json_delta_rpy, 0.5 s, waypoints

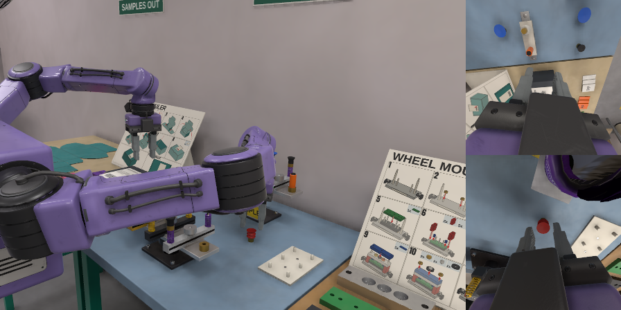R 582 -216 53, 0 0 -100, 54 -84 0, 36. L 492 146 172, 0 -1 -100, -96 27 0, 38. Base. Camera -80 -779 477, 69 67 -27, 70 -71 4

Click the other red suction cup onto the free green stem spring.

{"right": {"position": {"x": -0.7, "y": 1.7, "z": -31.1}, "rotation": {"roll": -0.1, "pitch": -0.2, "yaw": -0.3}}, "left": {"position": {"x": 0.4, "y": -0.2, "z": 0.3}}, "base": {"forward": 0.2, "left": 0.0, "turn_left": 0.0}}
